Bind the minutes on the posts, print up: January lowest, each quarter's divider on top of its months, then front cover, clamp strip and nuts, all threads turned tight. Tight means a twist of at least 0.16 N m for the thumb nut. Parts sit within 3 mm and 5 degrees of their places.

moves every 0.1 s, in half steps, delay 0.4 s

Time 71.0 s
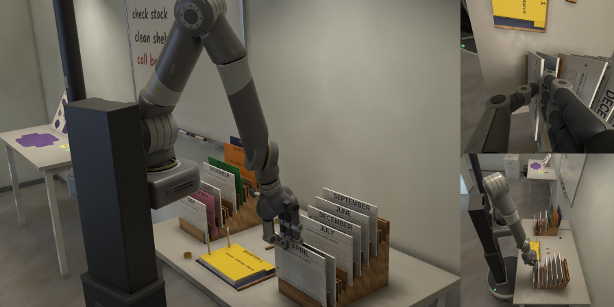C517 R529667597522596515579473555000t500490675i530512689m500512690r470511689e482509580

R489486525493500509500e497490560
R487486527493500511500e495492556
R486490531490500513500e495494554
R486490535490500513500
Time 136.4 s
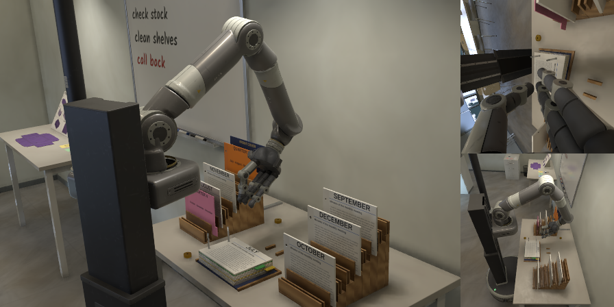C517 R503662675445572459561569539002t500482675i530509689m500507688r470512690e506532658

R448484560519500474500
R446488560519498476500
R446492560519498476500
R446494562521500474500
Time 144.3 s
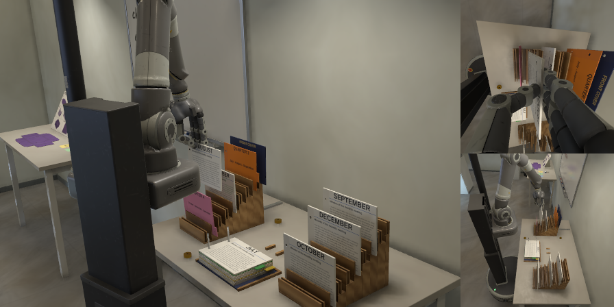C517 R459630726517598512581479555000t500495672i530514690m500515690r470516690e448495645

R536522456480500530500
R536526454478500530500
R536528454478500530500e573536529
R536528454478500528500e575540527
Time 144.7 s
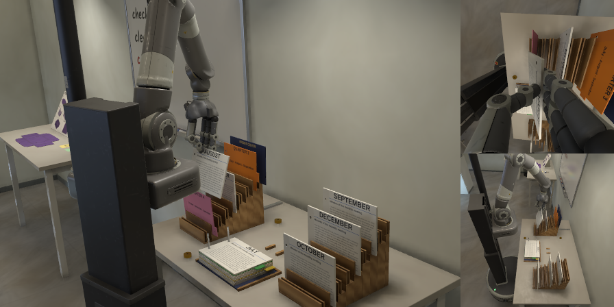C517 R467632715492600494582509557000t500495672i530514690m500515690r470516690e456497646

R536528454478500528500
R534530454480500528500
R534534454480500528500
R532534454478500528500
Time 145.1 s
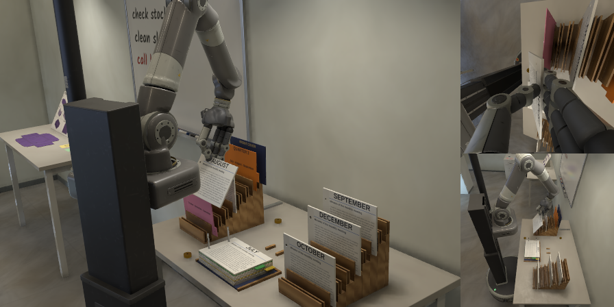C517 R474637704470593480577536553000t500495672i530514690m500515690r470517690e471503652

R532536454478500528500
R532540454478500528500
R532542454480500530500
R532546454480500528500
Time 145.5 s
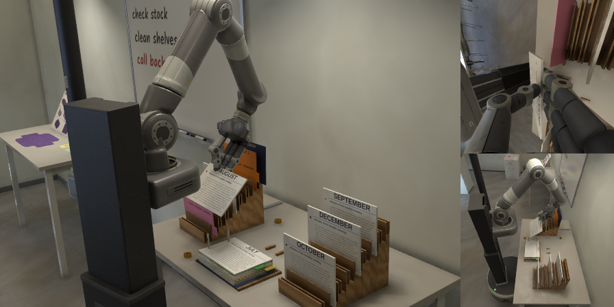C517 R481644694451580467566559546000t500495672i530514690m500515690r470517690e487514658

R530552453480498528500
R528558453480498528500
R528564455481500526500
R527568457481500524500
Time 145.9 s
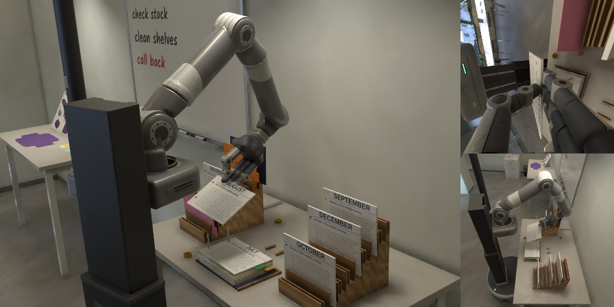C517 R487651684437564457553577536000t500495672i530514690m500516690r470517690e502531662

R521570464483500520500
R515568474488500515500
R508554485495498507500
R503536492498498504500
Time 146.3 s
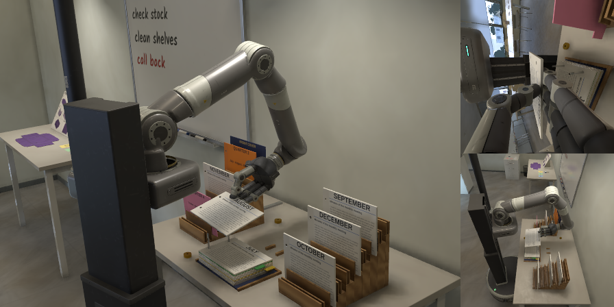C517 R494664672424539448532592523000t500495672i530514690m500516690r470517690e515554666

R500516498
hold
R500500500
hold
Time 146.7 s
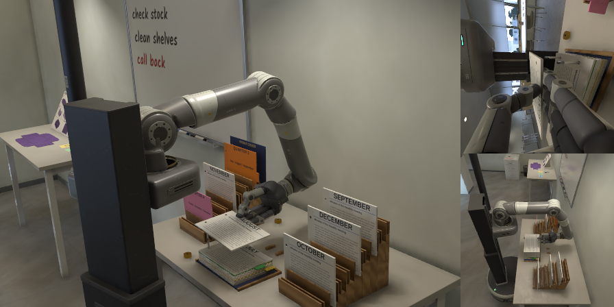C517 R498678666420525445520597514000t500495672i530513690m500516690r470518690e520575667

hold
hold
R500504502494500497500
R501512504491500495500
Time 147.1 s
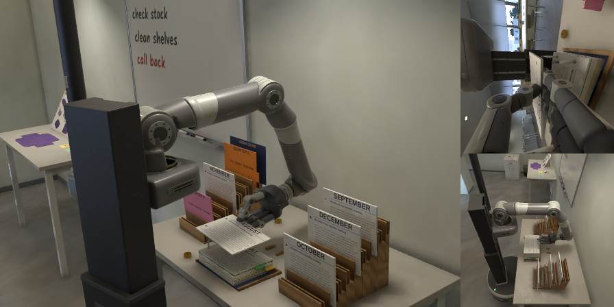C517 R498681666420524445520597514000t500495671i530513690m500516690r470518690e521578668

R501516506491500493500
R501516506493500495500
R500516502496500498500
R500516500
R502510502
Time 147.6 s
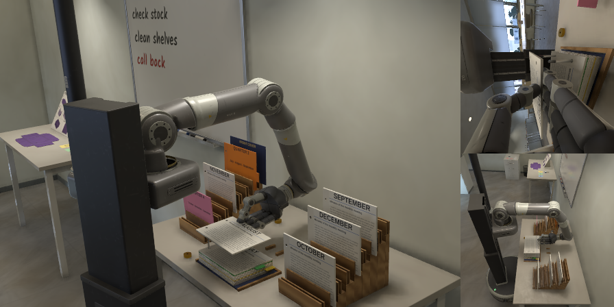C517 R498682667421524444523597510000t500495672i530513690m500516690r470518690e520579669

R504508502
R504508502
R500506500
hold
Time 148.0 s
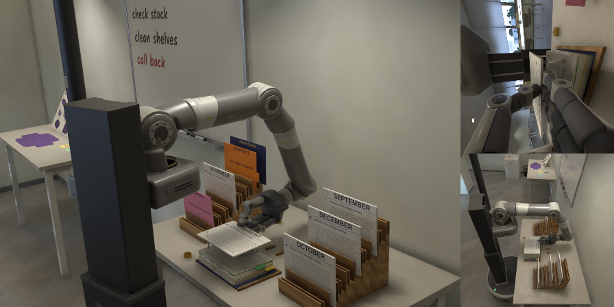C517 R498686667421524443524597508000t500495672i530513690m500516690r470518690e519583671

hold
R500500500
hold
R498502498
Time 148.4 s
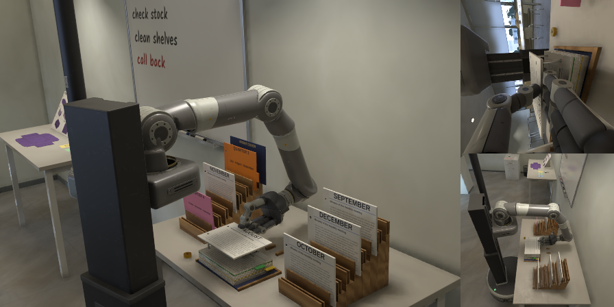C517 R499687668421524443524597508000t500495672i530513690m500516690r470518690e519585671

R498512498502500496500
R496524498505500491500
R498528500507500489500
R498526500507500491500
R498514500
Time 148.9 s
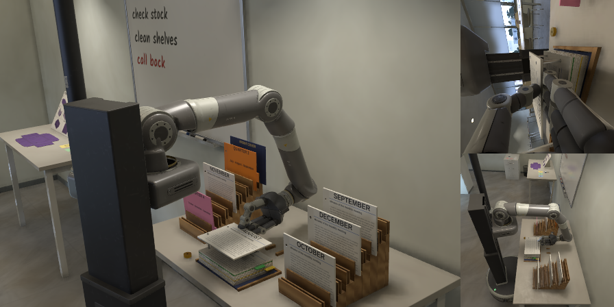C517 R499688667421525444525597508000t500495671i530513690m500516690r470518690e519585671

R500504500
hold
hold
R517498496
